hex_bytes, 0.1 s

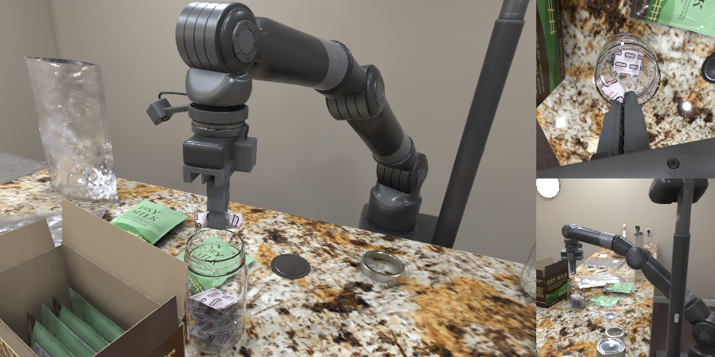R -53 238 408, 0 100 0, 19 0 98, 2. Camera 453, 2 40 92, 100 -6 0

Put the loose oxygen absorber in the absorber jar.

82981A86B800800800FFF
